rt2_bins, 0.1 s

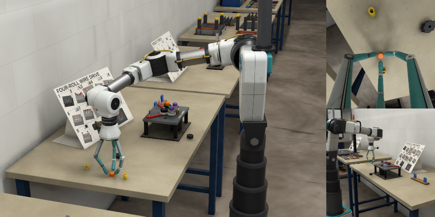R 561 102 25, 0 0 -100, -89 -46 0, 29, tips 0 -20 200, 18 10 200, -18 10 199. Base. Camera 187 1787 927, 9 -93 -35, -100 -10 -1

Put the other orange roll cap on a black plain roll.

0 128 128 127 128 128 128 213 128 128 128 128 128 128 128 128 128 128 128 128
